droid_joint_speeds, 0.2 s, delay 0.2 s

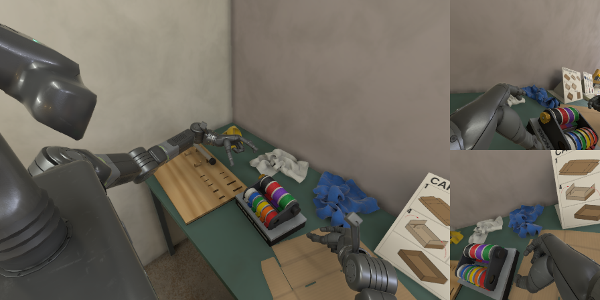R joints 36 37 -45 98 56 -47 72, 516 -75 134, -4 81 -58, 96 -14 -25, 27, tips 15 18 124, 15 76 125, 6 44 74, -10 40 66, -22 39 59. L joints 40 36 -13 45 112 -70 -29, 577 318 149, 0 -87 -49, -96 14 -24, 96, tips 15 11 123, 23 -105 125, 6 -100 126, -10 -41 66, -22 -39 60. Torso joints 380. Base. Camera 71 -235 741, 48 64 -60, 79 -61 -3

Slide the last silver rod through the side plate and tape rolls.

[-0.02, 0.07, 0.03, 0.04, 0.06, 0.01, -0.03, 0.81, -0.001, 0.044, 0.000, 0.000, -0.034, 0.000, 0.000, 0.000, 0.000, 0.000, 0.000, 0.000, 0.000, 0.000, 0.000, 0.02, 0.10, -0.07, 0.03, -0.11, 0.00, 0.04, 0.09, -0.001, -0.040, 0.004, 0.000, 0.057, 0.003, 0.000, 0.066, 0.000, 0.000, 0.000, 0.000, 0.000, 0.000, 0.000, 0.000, 0.000, 0.000, 0.00]
